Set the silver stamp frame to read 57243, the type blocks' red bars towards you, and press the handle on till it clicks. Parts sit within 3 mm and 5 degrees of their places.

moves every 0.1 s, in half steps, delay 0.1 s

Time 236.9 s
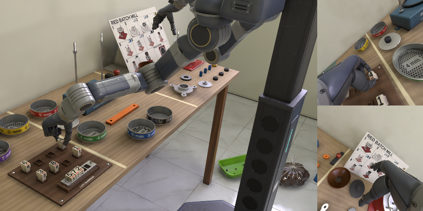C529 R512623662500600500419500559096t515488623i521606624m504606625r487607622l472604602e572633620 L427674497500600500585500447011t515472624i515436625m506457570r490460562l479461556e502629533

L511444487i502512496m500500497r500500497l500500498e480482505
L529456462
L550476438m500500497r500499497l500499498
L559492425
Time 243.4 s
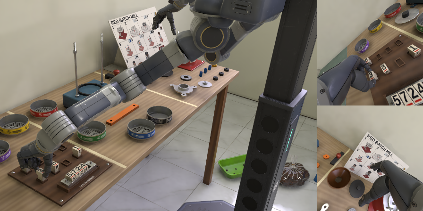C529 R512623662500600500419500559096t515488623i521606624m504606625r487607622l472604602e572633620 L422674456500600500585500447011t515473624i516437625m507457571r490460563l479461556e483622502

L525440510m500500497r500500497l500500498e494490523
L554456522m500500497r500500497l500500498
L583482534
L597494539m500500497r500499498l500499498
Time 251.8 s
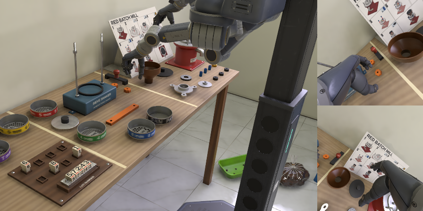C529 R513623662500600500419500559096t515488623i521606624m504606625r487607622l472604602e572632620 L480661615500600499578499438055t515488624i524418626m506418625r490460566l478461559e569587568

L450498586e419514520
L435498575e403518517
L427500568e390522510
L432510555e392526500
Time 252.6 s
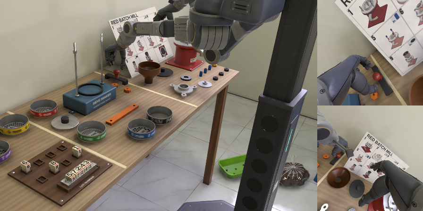C529 R512623662500600500419500559096t515488623i521606624m504606625r487607622l472604602e572633620 L458665643500600499578499438055t515488624i524418626m506418625r490460566l478461559e531594572

hold
L502500496
hold
hold
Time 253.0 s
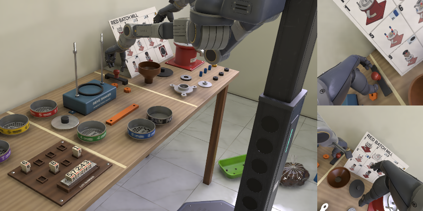C529 R513623662500600500419500559096t515488623i521606624m504606625r487607622l472604602e572633620 L458667643500600500578500438055t515488624i524418626m506418625r490460566l478461559e530595571

hold
hold
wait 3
L500496494
hold
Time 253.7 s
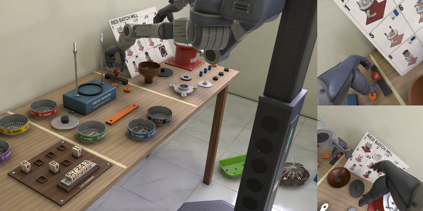C529 R513623662500600500419500559096t515488623i521606624m504606625r487607622l472604602e572633620 L458667643500600500578500438055t515488624i524418626m506418625r490460566l478461559e530595571

hold
hold
L500512496t500492500i500507500m500507500
L498524498500502500500t500488500i500512500m500512500
L498524498t500488500i500512500m500512500
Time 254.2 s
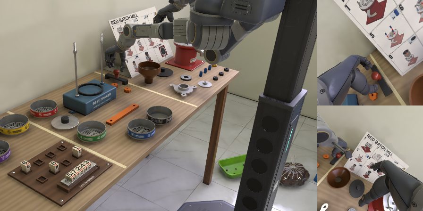C529 R513623662500600500419500559096t515488623i521606624m504606625r487607622l472604602e572633620 L457668643500600500578500438052t515487624i524420626m506419625r490460566l478461559e530596571

L500516496t500490500i500508500m500511500
L502506496t500496500i500506500m500505500
Lt500497500i500505500m500504500
Lt500501500i500502500m500501500
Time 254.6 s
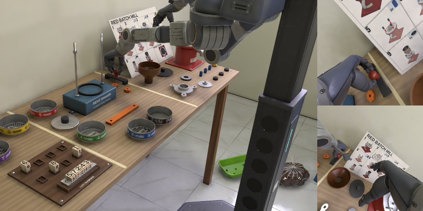C529 R513623662500600500419500559096t515488623i521606624m504606625r487607622l472604602e572633620 L457672643500600500578500437026t515474624i524432626m506434625r490460566l478461559e527598570

Lt501488497i499506498m500506498r500500498l501500499
Lt502482495i499508497m500507497r500500497l501500497
L502496496t501488497i499506498m500504498r500500497
L502484496t501489497i499507498r500500497l501500497
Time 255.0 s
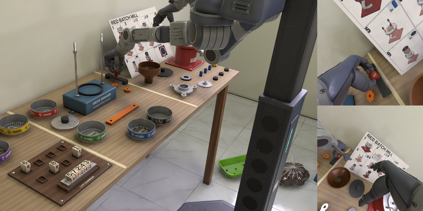C529 R513623662500600500419500559096t515488623i521606624m504606625r487607622l472604602e572633620 L457672643500600500578500437022t515472624i524434625m506437624r490460565l479461558e527598570

L502466496t501488497i499508498m499504499r500500497
L502444496r500500497l500500498
L505426492t502486497i499510498m500506499r500500497l500500498e525456516
L524422478t502487497i499509498r500500497l500500498
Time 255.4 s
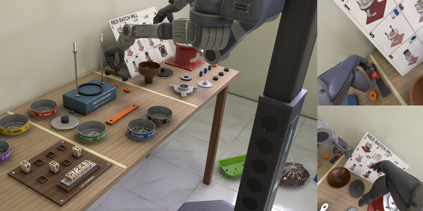C529 R513623662500600500419500559096t515488623i521606624m504606625r487607622l472604602e572633620 L457665643500600500578500437022t515472624i524434625m506437624r490460561l479461555e530595571

L547434458m500505498l500499498
L568462441t501490497i499507498m500503498r500499498l500499498
L577488428t501492498i499506498m500502499e604474492
L570498419t501493498l500499499e591472487
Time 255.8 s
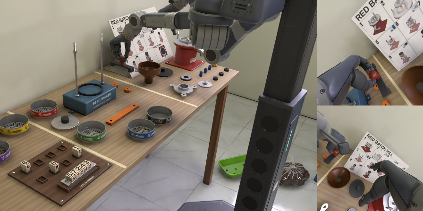C529 R513623662500600500419500559096t515488623i521606624m504606625r487607622l472604602e572633620 L467652635500600500578500437021t515472624i524434626m506437625r491460558l479460552e549585574

L559500409r499499499
L543502401t502492498l500499499
L526502396t502489498m500503499r499499499
L510502395500490500500t502488497i498507498r500499499e535494485
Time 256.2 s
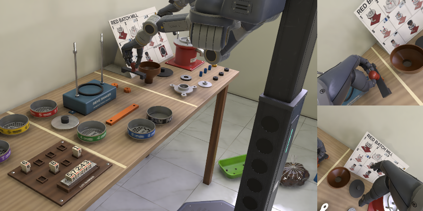C529 R513623662500600500419500559096t515488623i521606624m504606625r487607622l472604602e572633620 L480652616500600500578500437022t515473624i524435625m507437625r490459557l478459551e568580569

L498502398500480500500t502487497m499504499r500498499e521496490
L491502400498474500500t501490498m499503499e514500493
L485500401498468498500e506500498
L481500403500466500500t501489497e498498500
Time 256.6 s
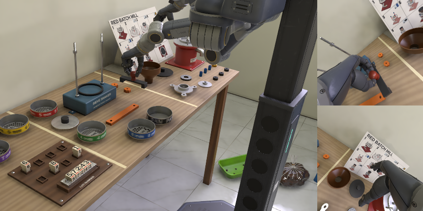C529 R513623662500600500419500559096t515488623i521606624m504606625r487607622l472604602e572632620 L480652594500600500585500448022t515472624i523434625m506437625r490457556l478458551e575580567

L479502403500466500500t501493498i500505499m501501499e490498505
L479500403500466500500t501494498l500500501e486498507
L479502403498466500500r500500501
L479502403498466500500t501492498i499506498m500502499
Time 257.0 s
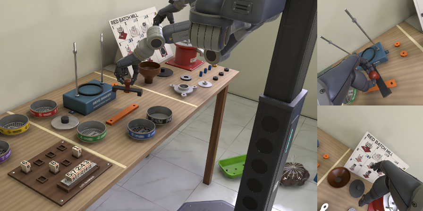C529 R513624662500600500419500559096t515488623i521606624m504606625r487607622l472604602e572633620 L476653572500600501596500472022t515473624i524434626m506437624r490457556l478458551e574579567

L479502403500466500500t501489498i499507498m499503499
L479500405500466500500t502488497i498508498m499504499r500500499
L479502403500466500500t502487497e455502517
L479502403500466500500t502488497m500504499l500500499e447502518
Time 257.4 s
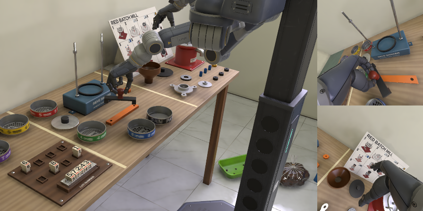C529 R513623662500600500419500559096t515488623i521606624m504606625r487607622l472604602e572633620 L471653552500600500600500498022t515472624i524434625m506437624r490457557l478458552e568582569

L479502403498466500500t501489497i499508498e443512514
L479502403500466500500t501490498m500503499e437518513
L481500405500466500500i499507498e433514511
L481500405500466500500t501491498m500502499e424512508
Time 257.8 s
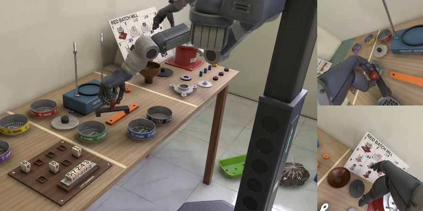C529 R513623662500600500419500559096t515488623i521606624m504606625r487607622l472604602e572633620 L466654530500600501597500524021t515472624i524434626m506437625r490457556l478458551e556584573

L479502403500466500500t501491498e416514504
L479502403498466500500t501492498i499506499e412512499
L479502405498466500500m500501500l501500500
L481502405500466500500
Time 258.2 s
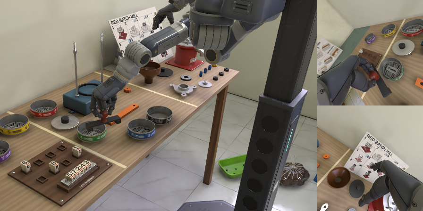C529 R513623662500600500419500559096t515488623i521606624m504606625r487607622l472604602e572633620 L461654509500600500587500549022t515472624i523434626m506437624r490457556l478458551e538587574

L481500403500468500500t501493499l501500501
L481500403500468500500t501494498i500505498r500500501
L481502405500468500500t500495499e405500465
L479502403498476502500r500501501l500500501e408508455
